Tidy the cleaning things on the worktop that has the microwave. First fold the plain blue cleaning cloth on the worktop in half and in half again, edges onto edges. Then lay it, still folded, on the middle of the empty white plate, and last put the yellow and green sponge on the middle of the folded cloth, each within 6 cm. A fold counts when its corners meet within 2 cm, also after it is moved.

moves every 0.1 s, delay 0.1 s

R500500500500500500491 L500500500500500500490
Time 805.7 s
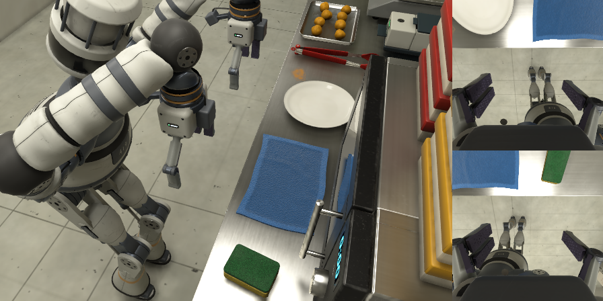C548 R483625357500600500468500405120e428597331 L509632429500600500468500405120e486601487

R502506501497492498500 L501505499502508497500
R506515503492481496483 L502512496504519492481
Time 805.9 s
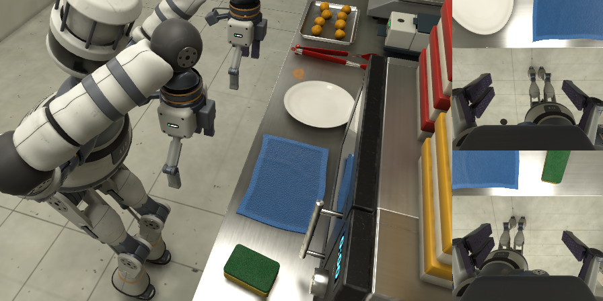C548 R483626357501600499471499404120e428597331 L510632429501600500465501406120e486601487

R509522505487471494500 L503518494506529487500
R510525506486468493474 L504519493507532486474
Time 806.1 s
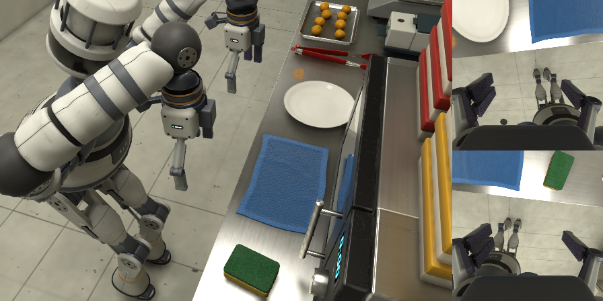C548 R485630358505599491489492401111e428597330 L510636428510599503449508415102e486601487

R510525506486468493500e503507492 L504519493507532486500e504505503
R510524506486468493491e508514488 L504519492507532486490e505507504
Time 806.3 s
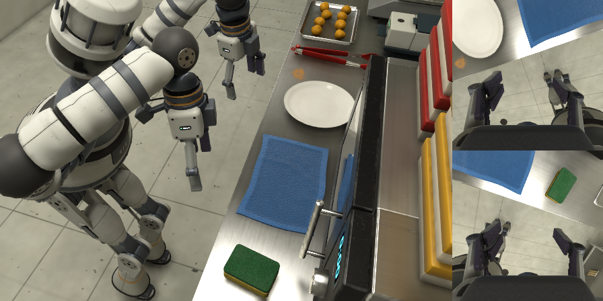C548 R487635359513598483510482402094e428598329 L511639427520598505433518428090e487602488

R511524507487468492500e507514487 L504519492507532486500e505507506
R511524507487467493490e505514488 L504519492507532486489e504507507
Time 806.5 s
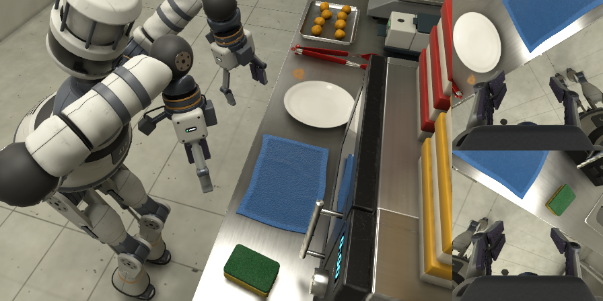C548 R489640360522595478529472409086e430601327 L512643425531595504421528446082e488603488

R510524507487467493500e504513488 L503519492507532486500e504507509
R510525507486468493490e505516487 L503520492507533487489e505509510
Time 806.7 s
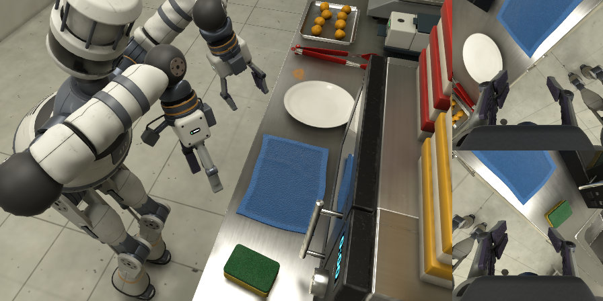C548 R491645362531592475548462421077e431604325 L512647424541591501414538466072e489605490

R510524507486468493500e505517486 L504518492507532487500e507512511
R510524507487468493492e503517486 L504519492507532487491e512520511
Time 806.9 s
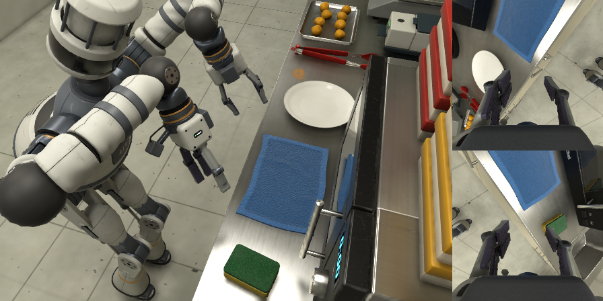C548 R493650363541587474561452437068e432607322 L513651422548587495413547487062e490607492

R511524507487469493500e501516486 L504520492506531487500e512521512
R511526506488471494500e501516487 L504521492506530487500e510520513
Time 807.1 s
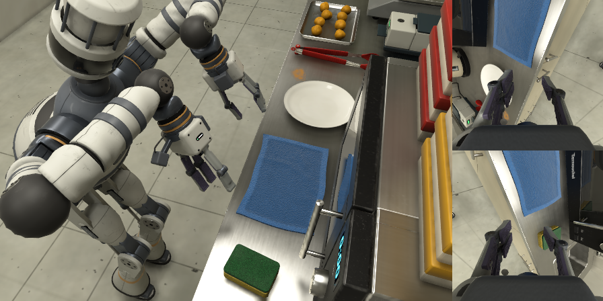C548 R495654364551583476570444456061e432610320 L514655420554583488417555508054e493611494

R512529503491479496500e504516489 L507525493504521491500
R513534499496489498500e508517492 L511532494502511496500
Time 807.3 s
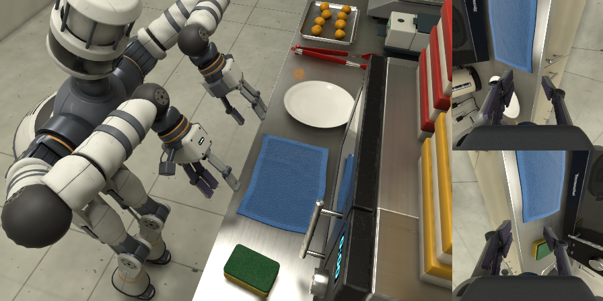C548 R497660365557579479574439472061e433613318 L515659419558579481424561523054e494614496

R511529497e508514495 L511529496
R506516498 L506516498500500500500
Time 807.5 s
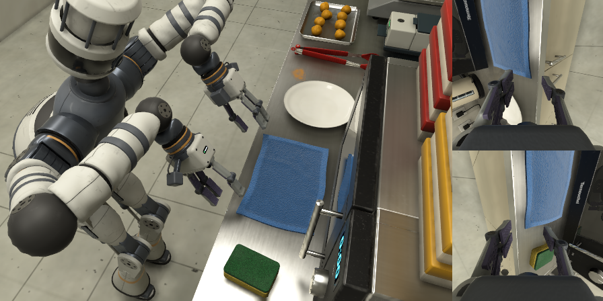C548 R500666365558579480575438475061e435616317 L517666418558579480425561526054e496617496

R501504499 L501504500
hold
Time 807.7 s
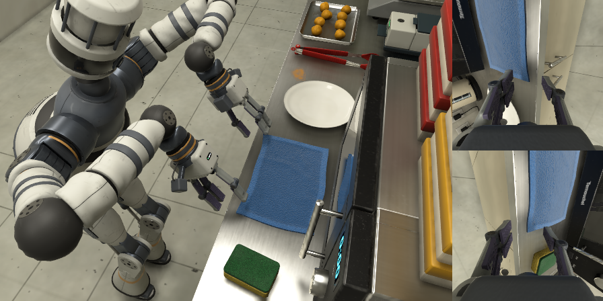C548 R500667365558579480575438475061e435616316 L518667418558579480426562526054e497618495

R500500499500500500500
hold
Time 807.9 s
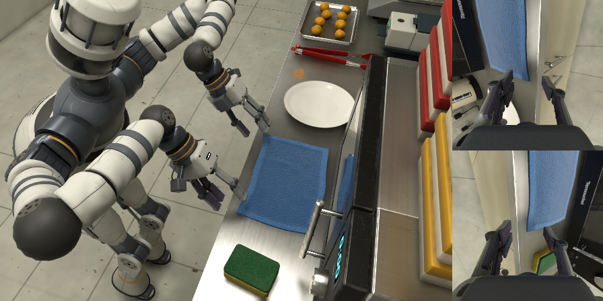C548 R500667364558579480575439475061e435617316 L518667418558579480425562526054e497618495

R501503500 L501503500
R504515500 L504514500
